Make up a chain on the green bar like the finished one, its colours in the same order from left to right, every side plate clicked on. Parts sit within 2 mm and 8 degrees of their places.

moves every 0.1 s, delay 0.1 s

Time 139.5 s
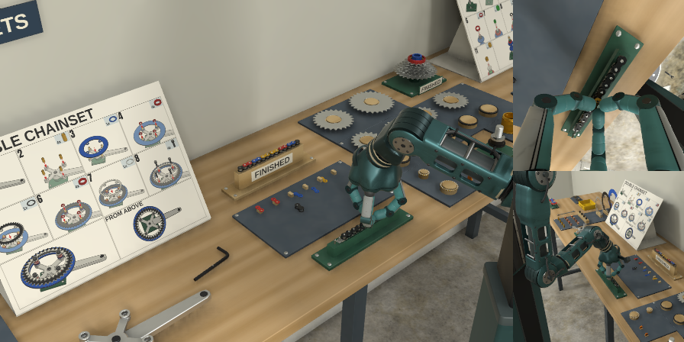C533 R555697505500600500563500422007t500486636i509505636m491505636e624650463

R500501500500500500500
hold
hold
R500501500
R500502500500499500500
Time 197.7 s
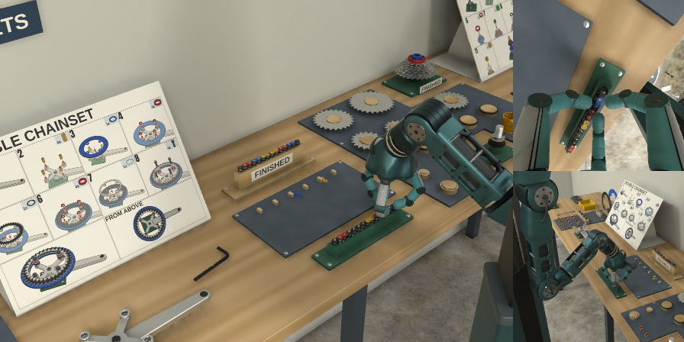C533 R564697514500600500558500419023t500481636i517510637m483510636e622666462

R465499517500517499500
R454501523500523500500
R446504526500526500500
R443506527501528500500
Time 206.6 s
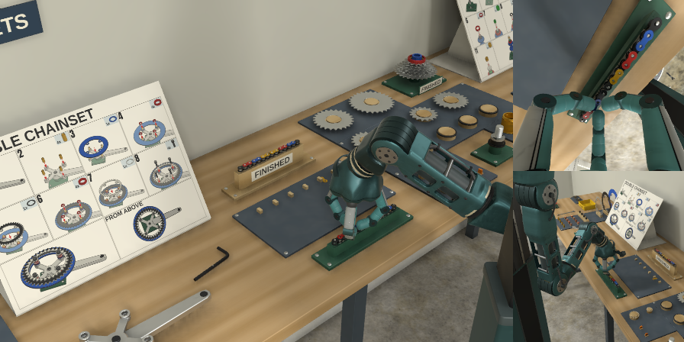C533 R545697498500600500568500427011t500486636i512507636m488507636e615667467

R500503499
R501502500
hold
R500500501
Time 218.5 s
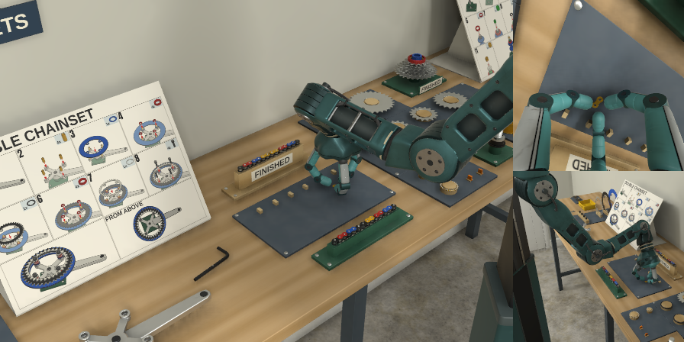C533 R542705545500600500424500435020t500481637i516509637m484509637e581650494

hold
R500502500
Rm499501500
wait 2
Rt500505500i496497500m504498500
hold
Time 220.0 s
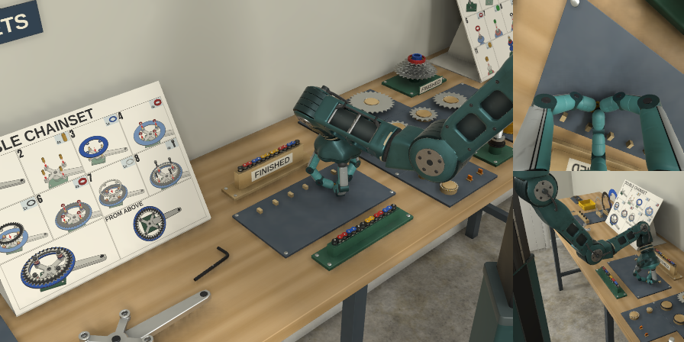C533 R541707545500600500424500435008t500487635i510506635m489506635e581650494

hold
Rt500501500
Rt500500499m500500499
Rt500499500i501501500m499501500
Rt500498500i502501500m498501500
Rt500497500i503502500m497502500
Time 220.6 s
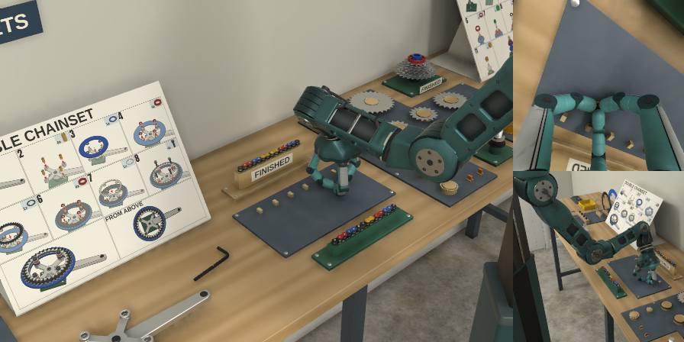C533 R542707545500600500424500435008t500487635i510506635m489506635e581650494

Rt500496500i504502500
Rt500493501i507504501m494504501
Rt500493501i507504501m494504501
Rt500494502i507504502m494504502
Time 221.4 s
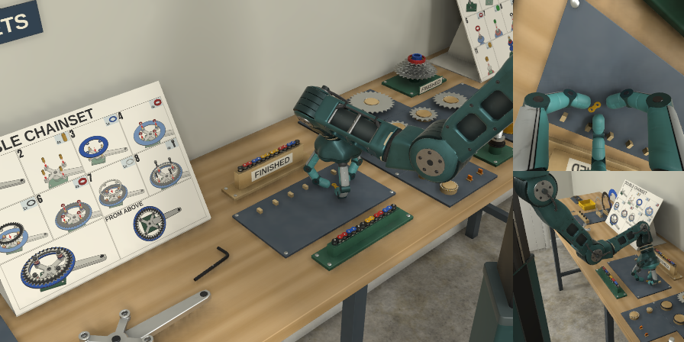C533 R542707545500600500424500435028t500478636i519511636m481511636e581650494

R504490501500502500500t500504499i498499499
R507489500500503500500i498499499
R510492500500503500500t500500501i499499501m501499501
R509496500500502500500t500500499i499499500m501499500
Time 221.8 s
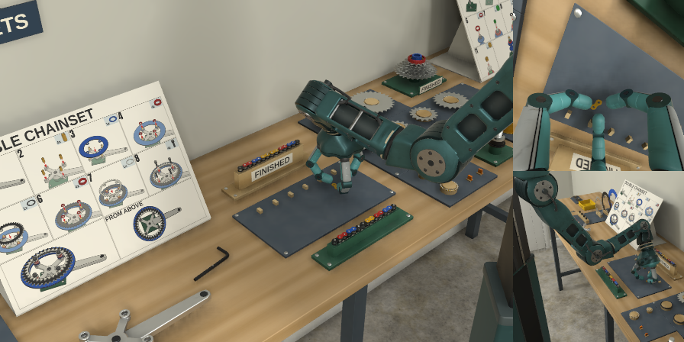C533 R543703545500600500422500437024t500481636i518510636m483510636e581651493

R504498500t500500499
R501499500500501500500t500500501i499500500m500500501
Rt500500501
hold
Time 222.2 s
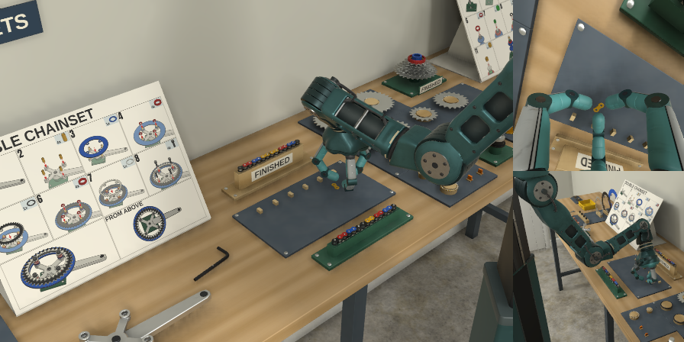C533 R546702545500600500421500439022t500481635i517510636m483510636e583651493

hold
Rm500500499
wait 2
R499502500500499500500
R499504500500498500500
R500508500500497500500
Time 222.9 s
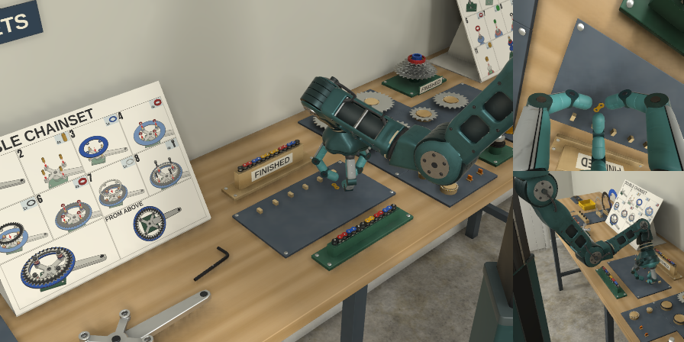C533 R546702545500600500421500438023t500480636i517510636m483510636e583651493

R500510501
R500509501500499500500
R500506501
R502503501
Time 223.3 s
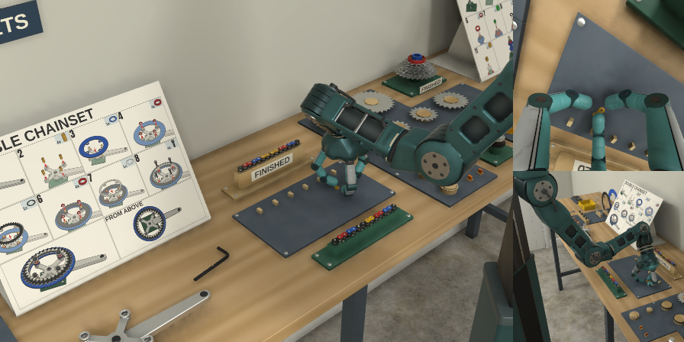C533 R545706545500600500423500436023t500480636i517510636m483510636e583651493

R504501502
R506501504m499500501
R508501506m499500502
R507500505
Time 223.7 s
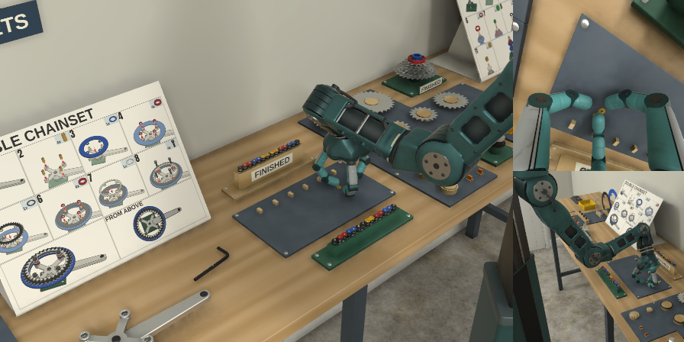C533 R547706546500600500423500436022t500480636i517510636m483510635e584652493

R504500503
R501497502
R499494501500502500500
R494491502500509500500
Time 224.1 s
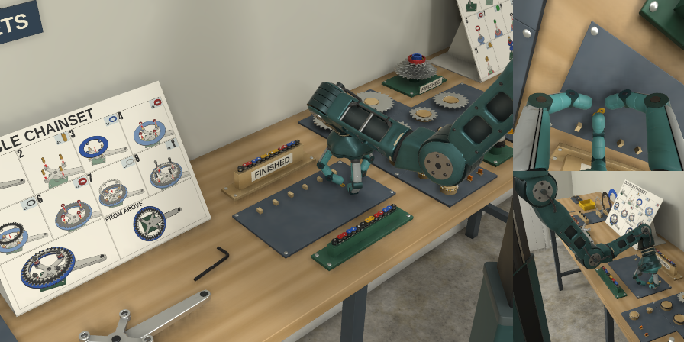C533 R549706548500600500423500436023t500480636i517510636m483510637e585652494

R491491503500516500500
R490493504500517500500m500500499
R492497503500514500500
R495499501500508500500
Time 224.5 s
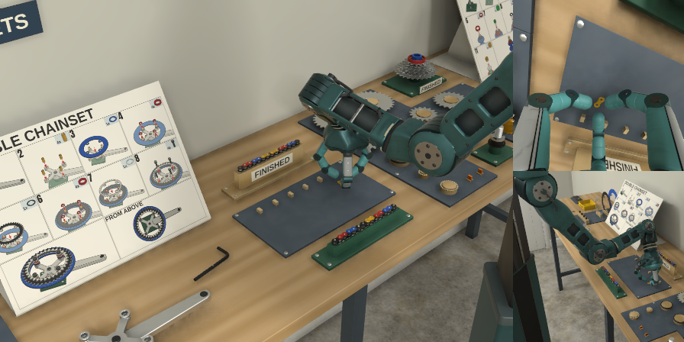C533 R545702549500600500411500454023t500480636i517510636m483510637e579647498

hold
hold
hold
hold
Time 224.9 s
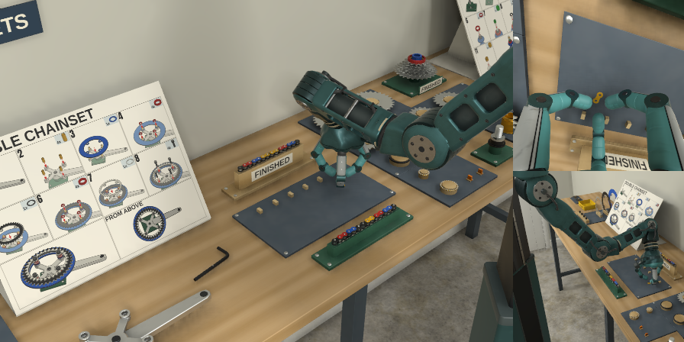C533 R544702549500600500409500458023t500480636i517510636m483510636e578647499

R501504500
R501507499
R502509499
R501509499
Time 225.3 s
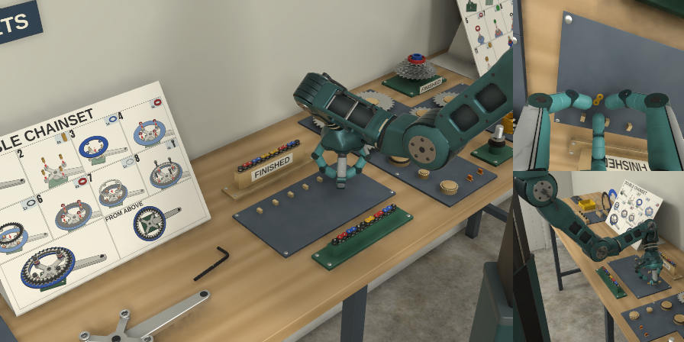C533 R544704549500600500409500458023t500480636i517510636m483510636e579647498

R501507500
R500504500
hold
hold
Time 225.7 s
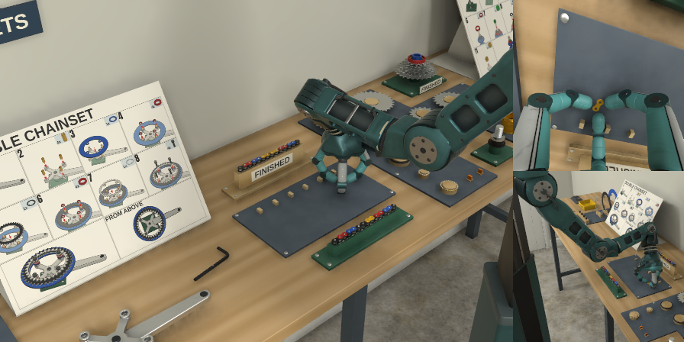C533 R545707549500600500409500458022t500481636i517510636m483510636e579647498

Rt500505500i496498500m504498500
hold
hold
Rt500504500i496498500m504498500
Ri496498501m504498501
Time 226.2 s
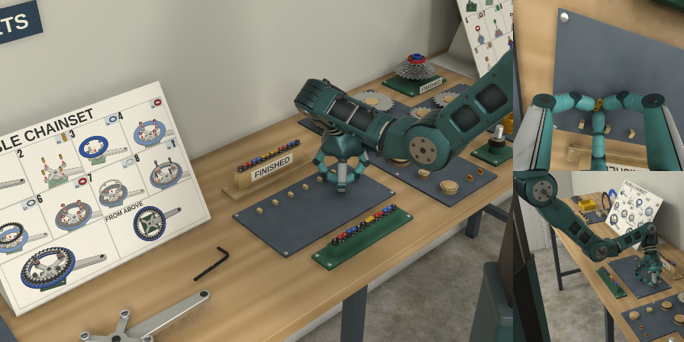C533 R545707549500600500409500458014t500485636i514508636m486508636e579647498

Rt500503501
Rt500500499i499499499m501499499
hold
hold
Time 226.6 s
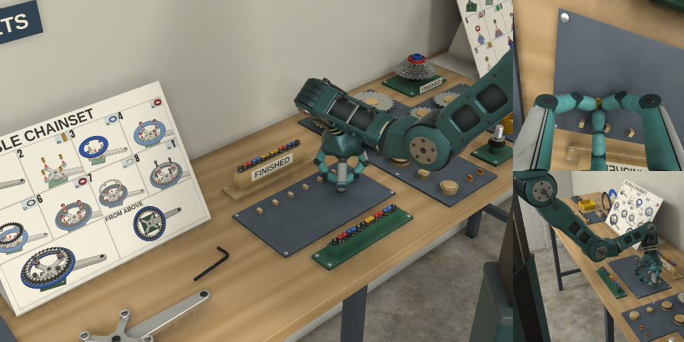C533 R545706549500600500409500458012t500487637i512507637m487507637e579647498

hold
hold
R501499500
R501497500
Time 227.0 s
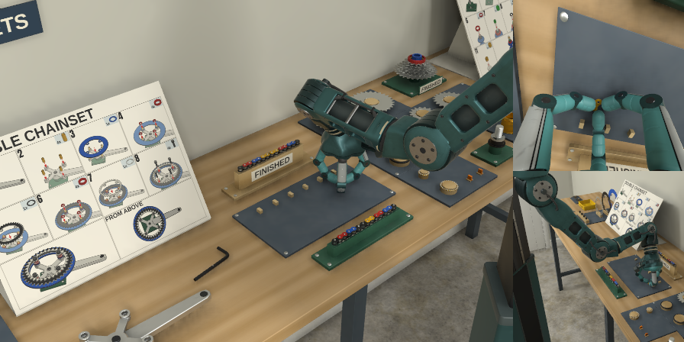C533 R545707549500600500409500458012t500486636i512507636m488507636e579647498

R500493499500498500500
R500489496500496500500
R501488491500491500500
R501488485500484500500
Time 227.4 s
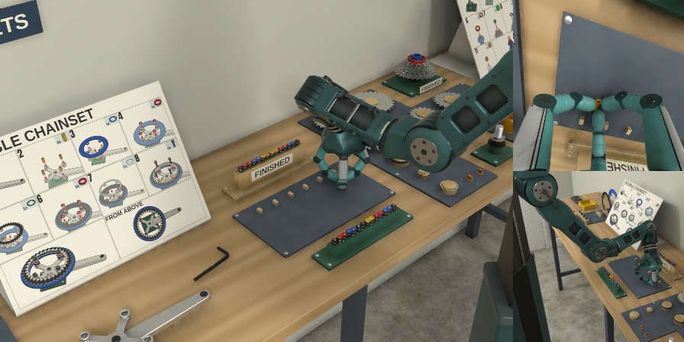C533 R545704548500600500411500455012t500486636i512507636m488507636e580648497

R502488477500474500500
R503489469500466500500m501499499
R505491462500458500500
R505492457500452500500
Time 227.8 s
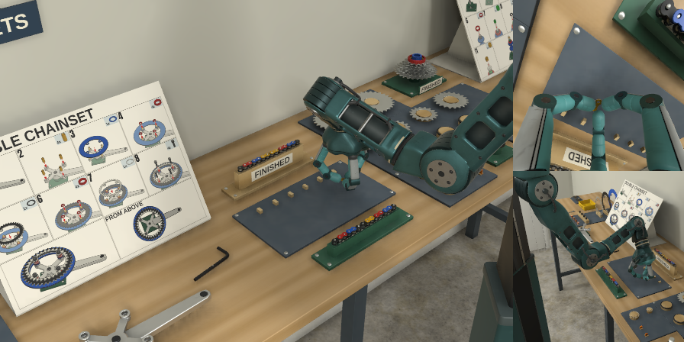C533 R546698537500600500438500421012t500486636i512507636m488507636e590657484

R505494454500449500500
R505496453500449500500
R505499456500451500500
R504500460499454500500
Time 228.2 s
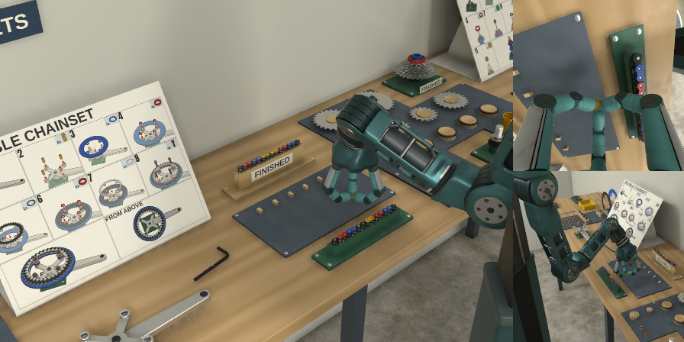C533 R548696517500600501508501400012t500486636i512507636m488507636e607662471

R504501467499462500500
R503501473499470500500i499499500m501499500
R502502482499479500500
R501502489500487500500i499499499
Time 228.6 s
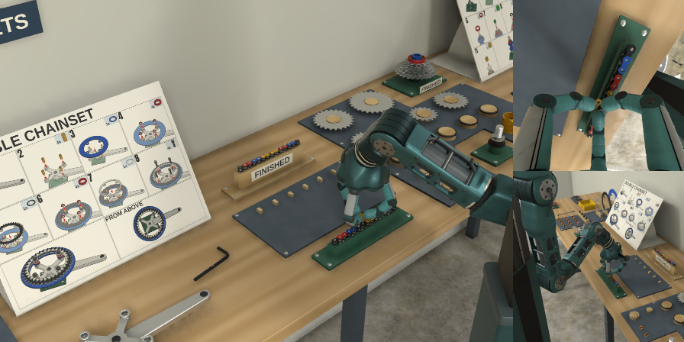C533 R550696504500600500558500418012t500486636i512507636m488507636e618662466

Rt500501500i499499499m501499499
R500501498499499500500i499499499m501499499
Rm501498499
R500500500m501498499
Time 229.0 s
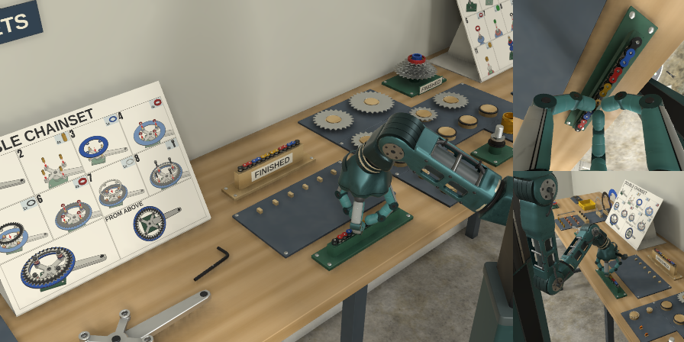C533 R550697501500600500564500423011t500486636i512507636m488507636e619662466

Rm501498499
Rm501498499
Rm501498499
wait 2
R500501500500496500500
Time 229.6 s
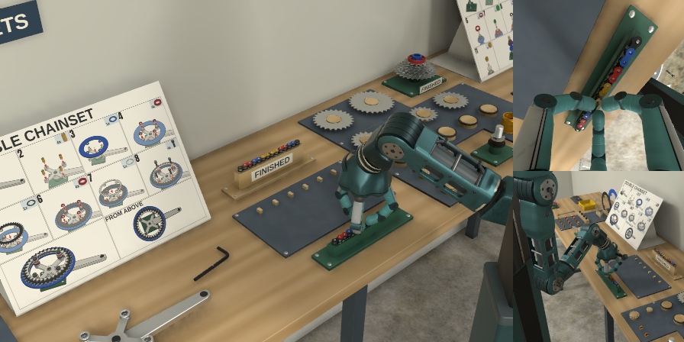C533 R550697501500600500564499423011t500486636i512507636m488507636e619662466

R501502500500494501500
R501503500500496501500
R500502499500498500500
R501502500
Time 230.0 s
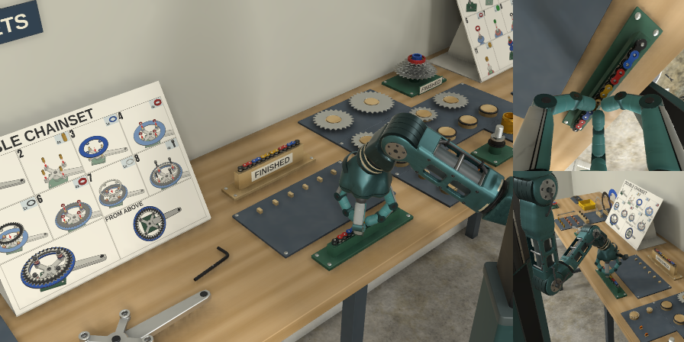C533 R550698501499600500568500427011t500486636i512507636m488507636e620662465

R502502501
R501501502
R499500501t500501500
hold
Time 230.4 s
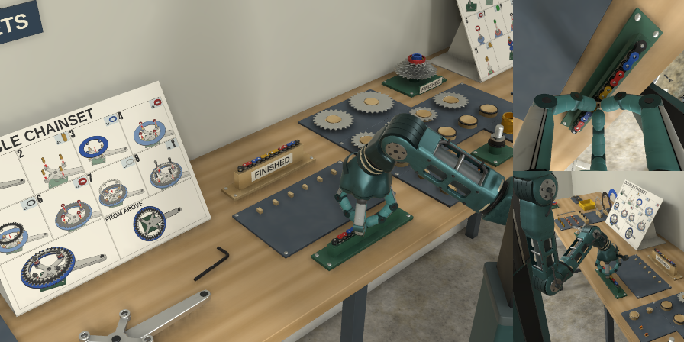C533 R550698502500600500569500427009t500487636i511506635m489506635e620662465

R499500499i499499500
hold
hold
R501500500m501499500
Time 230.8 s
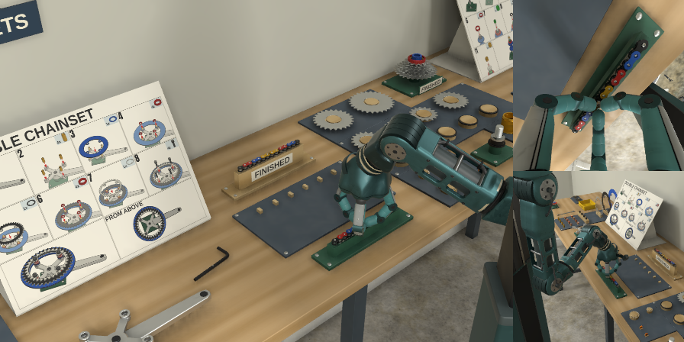C533 R550698502500600500568500427008t500487636i511506636m489506635e620662465

hold
Rt500501500
hold
hold
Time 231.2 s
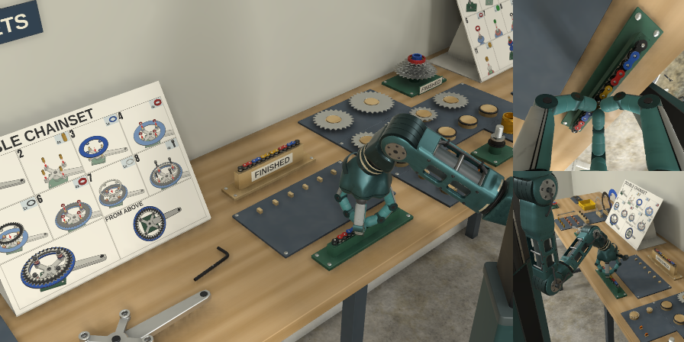C533 R550698502500600500568500427007t500488636i510506636m490506635e620662465

Rt500491506i508505507m491505507
Rt500472514i527516515m473516515
Rt500454516i537521515m463521515
Rt500460510i540523512m464521510
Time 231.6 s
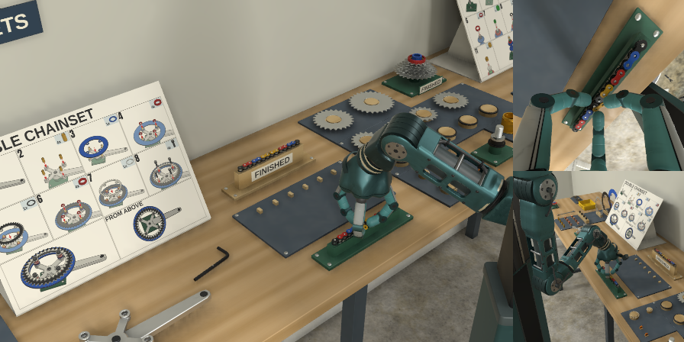C533 R550698502500600500568500427055t500463649i530517649m469518649e620662465

Rt500476503i524514504
Ri511506501m489506501
hold
Rt500499500
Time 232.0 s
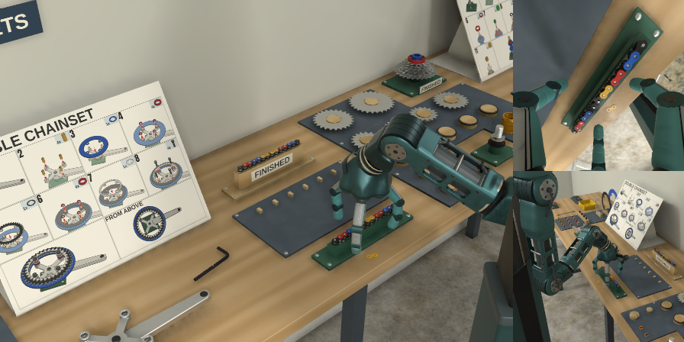C533 R550698502500600500568500427106t500439652i553531653m447531652e620662465

Rt500499500
hold
R500497500
R500493500
R500485500
R500479500500502500500
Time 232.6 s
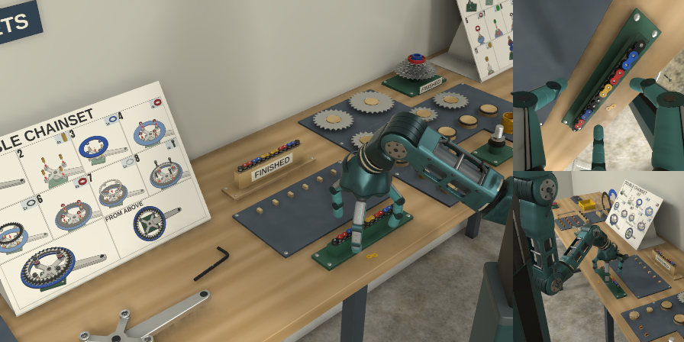C533 R550697502500600500568500427106t500439652i553531653m447531653e620662465

R500478501500506500500
R500482502500511500500
R501489503500517500500
R503496504500523500500
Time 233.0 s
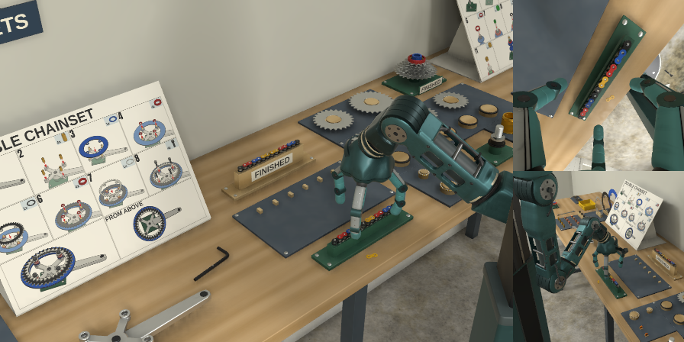C533 R551688502500600500562500421106t500439652i553531653m447531653e615662467

R503499504500526499500
R502500504500525499500
R502500504500520500500
R501500503500514500500
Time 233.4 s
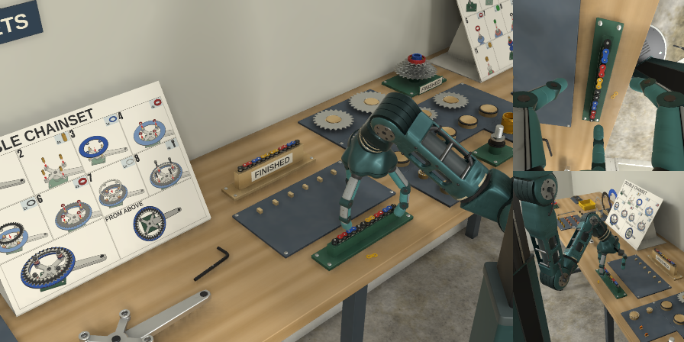C533 R552687504500600500527500404106t500439652i553531653m447531653e610662469

R501500501500508500500
hold
hold
hold
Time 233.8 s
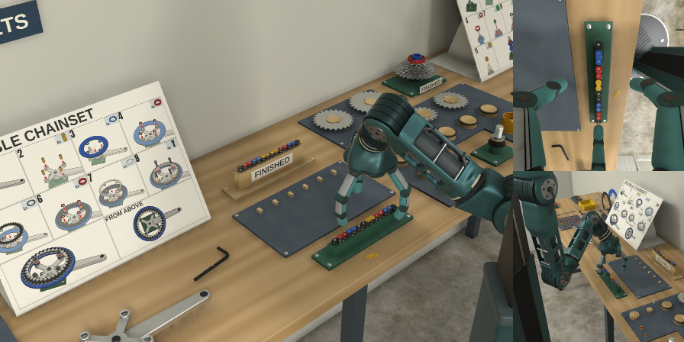C533 R552687504499600500517500401106t500439652i553531653m447531653e610662469

hold
R500500499t500506500i496497500m505497500
R501500498t500511500i491495500m510494500
R504500494t500512500i490494500m510494500
R506501489500501500500i490494500m510494500
R508503484500502500500t500504500i490494496m510494495
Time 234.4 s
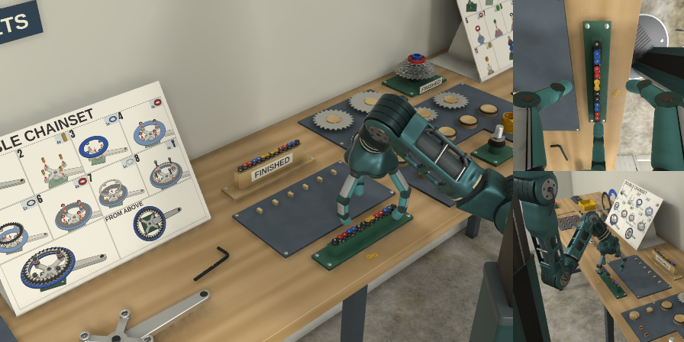C533 R553687503500600500517500401086t500449652i545526653m456526653e612662468

R509505482500503500500t500505500i490494492m510494491
R509507482500505499500t500510493i490494488m510494488
R507509483500508499500t500512489i489494487m511494488
R506512487500510500500t500511486i490494491m510494492
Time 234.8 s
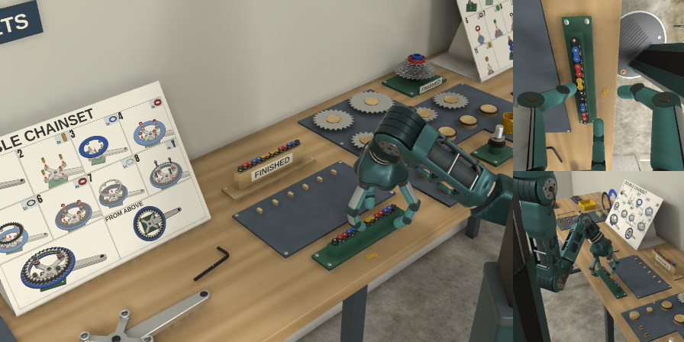C533 R556689496500600500512500401064t500455651i533519645m467519644e616662467

R504515492500512500500t500512490i490494496m509495496
R502516496499513500500i492495498m508495498
R501516498499514500500t500506498m505497500
R500515499500514500500t500504499i495497500m505497500
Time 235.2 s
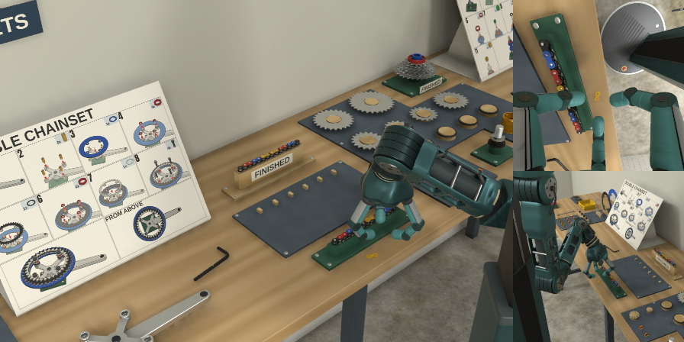C533 R558696492500600500492500400034t500472637i521512637m479512636e618662467

R500515500500513500500t500505499i497498500
R500513500500511500500t500507500
R500511500500509500500t500505500
R500508500500507500500t500499500i499499500
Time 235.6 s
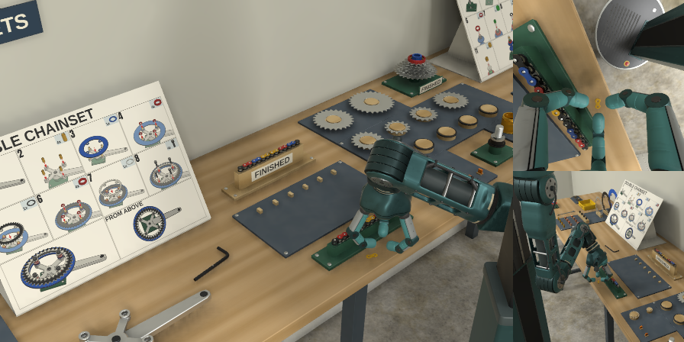C533 R558702492500600500476500403026t500477636i517510637m483510637e617662467

R500505500500505500500t500502498i495497497m505497497
R500503500t500502500i499500500m500500499
Ri501501500m499500500
R500501500t500501501
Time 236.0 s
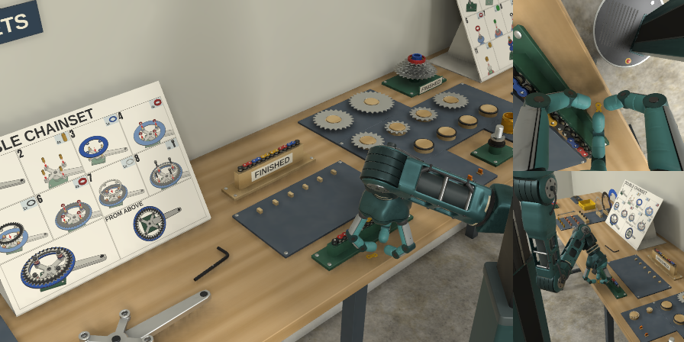C533 R558704492500600500469500405020t500480636i515509635m485509635e616662467

hold
hold
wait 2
R500501500500501500500
R500503500500502500500
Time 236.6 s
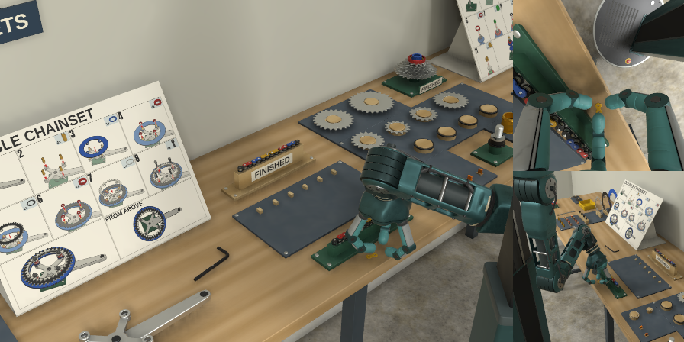C533 R558704492500600500469500405023t500481637i517510636m483510636e616662467

R500506500500502500500
R500508500
R500507500500501500500
R500505500
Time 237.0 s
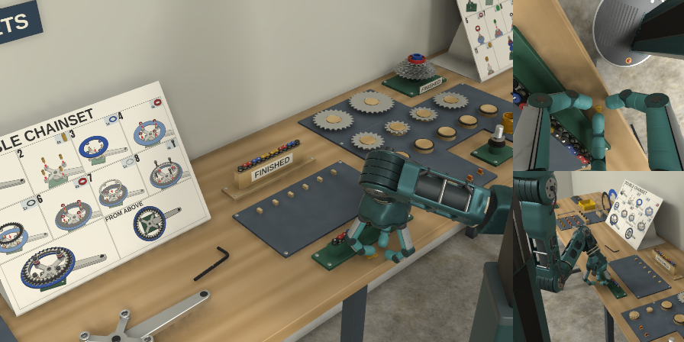C533 R558707492500600500466500406023t500481637i517510636m483510636e617662467

hold
R501501500
R503501501
R504501502m499500501
